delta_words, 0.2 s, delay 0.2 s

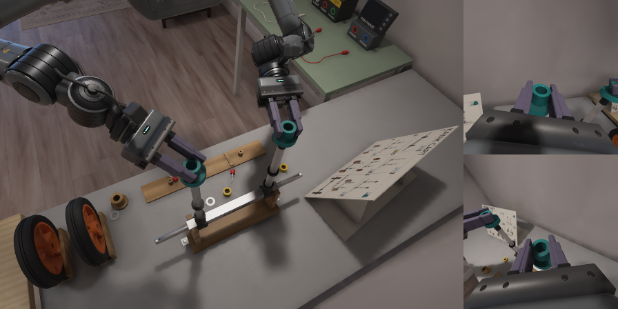R -53 449 255, 82 47 -32, -36 0 -93, 32. L 139 452 354, 16 17 -97, -99 0 -16, 33. Base. Camera 885, 4 84 54, 100 -4 0

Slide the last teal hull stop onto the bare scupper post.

R left 1 down 16 tipright 1 close 32 L right 1 down 16 away 1 tipnear 1 close 33
